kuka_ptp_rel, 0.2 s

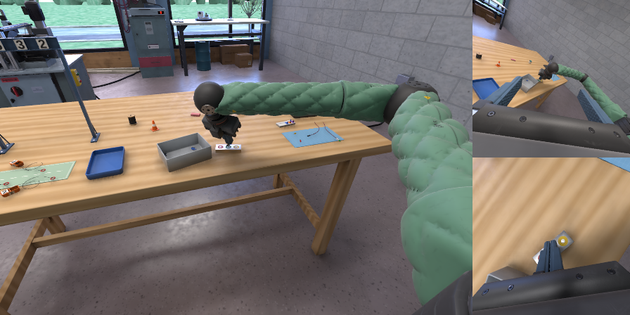R joints 93 54 -92 114 -115 101 113, 763 -325 40, 28 -39 -88, -82 -57 0, 0. L joints 40 42 -3 134 -84 63 18, 594 181 328, 37 -92 -11, -86 -38 35, 110. Torso joints 468. Camera 139 -40 445, 73 -37 -57, -45 -89 0

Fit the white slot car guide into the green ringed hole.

R: PTP_REL {A1 -0.34, A2 -0.04, A3 -0.12, A4 -0.05, A5 -0.31, A6 -0.25, A7 0.11}
R: GRIP(0.0)
